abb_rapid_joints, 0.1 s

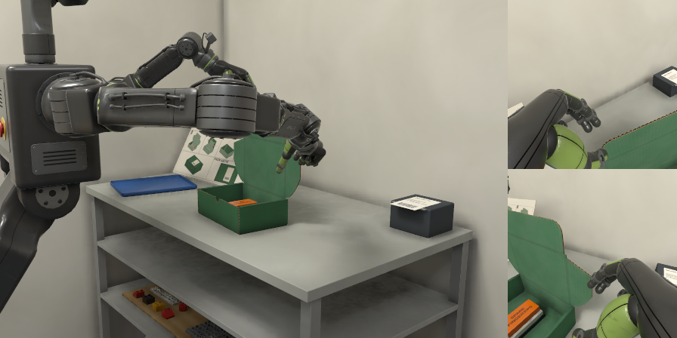R joints 96 64 -106 97 128 -25 2, 546 -197 189, 0 64 -77, 95 25 20, 58, tips 15 11 125, 23 83 126, 6 84 125, -10 40 66, -21 39 60. L joints 81 35 -53 93 62 -77 56, 595 102 319, 10 -40 -91, -99 2 -12, 29, tips 15 -25 124, 23 -69 126, 6 -70 126, -10 -40 66, -21 -39 60. Torso joints 434. Base. Camera -220 -1234 442, 53 83 -20, 84 -54 0
T_ROB_R: MoveAbsJ [96.0,64.1,-105.6,97.1,128.0,-24.6,1.7], vmax, fine, tool0;
T_ROB_R: g_MoveTo 57.8;
T_ROB_R: Set_thumb [15.3,10.8,124.7];
T_ROB_R: Set_index [23.3,83.3,125.5];
T_ROB_R: Set_middle [6.0,83.8,125.2];
T_ROB_R: Set_ring [-9.7,40.4,66.3];
T_ROB_R: Set_little [-21.3,39.0,59.9];
T_ROB_L: MoveAbsJ [81.5,35.0,-53.0,93.5,62.4,-77.2,55.7], vmax, fine, tool0;
T_ROB_L: g_MoveTo 29.5;
T_ROB_L: Set_thumb [15.0,-24.9,124.5];
T_ROB_L: Set_index [23.4,-69.1,125.7];
T_ROB_L: Set_middle [6.3,-69.7,125.7];
T_ROB_L: Set_ring [-9.7,-40.1,66.3];
T_ROB_L: Set_little [-21.5,-38.8,60.0];
Set_torso [434.4];
Set_base [0.0,0.0,0.0];

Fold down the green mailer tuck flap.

T_ROB_R: MoveAbsJ [99.7,62.0,-109.7,95.7,125.6,-22.1,13.4], vmax, fine, tool0;
T_ROB_R: g_MoveTo 49.2;
T_ROB_R: Set_thumb [15.3,16.6,124.7];
T_ROB_R: Set_index [23.3,78.4,125.5];
T_ROB_R: Set_middle [6.0,78.8,125.2];
T_ROB_R: Set_little [-21.0,39.0,60.0];
T_ROB_L: MoveAbsJ [78.9,33.6,-54.0,93.5,59.0,-74.8,58.5], vmax, fine, tool0;
T_ROB_L: g_MoveTo 29.4;
T_ROB_L: Set_thumb [15.2,-24.7,124.4];
T_ROB_L: Set_index [23.5,-69.3,125.8];
T_ROB_L: Set_middle [6.3,-69.8,125.5];
T_ROB_L: Set_ring [-9.9,-40.0,65.5];
T_ROB_L: Set_little [-21.1,-38.8,60.3];
Set_base [-0.2,0.1,0.0];
